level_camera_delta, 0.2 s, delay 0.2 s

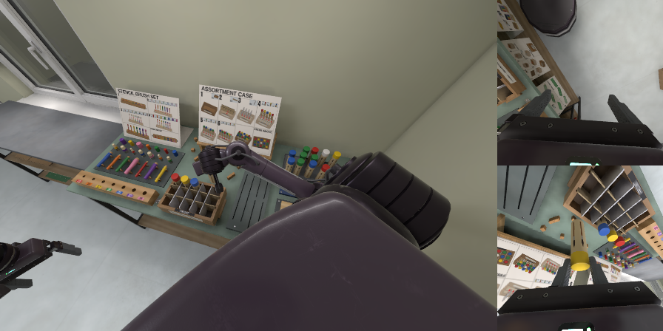R -157 563 400, -26 82 50, -89 0 -47, 35. L -556 565 48, 0 100 0, -76 0 -65, 110. Base. Head -41 54. Camera 1632, 0 81 58, 100 0 0

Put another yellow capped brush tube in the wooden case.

R450500492500497500497 L500500500 B500500500
